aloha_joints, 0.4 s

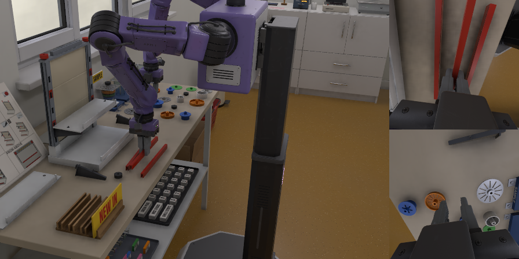R joints 124 -16 -12 110 -133 27 39, 445 -260 862, 1 0 -100, 100 0 1, 27. L joints 103 24 33 122 -100 -47 23, 322 137 802, 0 -1 -100, -100 3 0, 9. Torso joints 820. Base. Camera -199 1437 1521, 23 -88 -41, -96 -26 3
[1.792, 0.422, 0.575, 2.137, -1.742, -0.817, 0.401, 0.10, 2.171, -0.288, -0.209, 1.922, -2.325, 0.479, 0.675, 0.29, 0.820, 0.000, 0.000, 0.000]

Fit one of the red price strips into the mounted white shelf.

[1.980, 0.471, 0.677, 2.085, -1.306, -0.920, 0.090, 0.00, 2.167, -0.286, -0.207, 1.920, -2.322, 0.473, 0.674, 0.29, 0.822, 0.000, 0.000, 0.000]
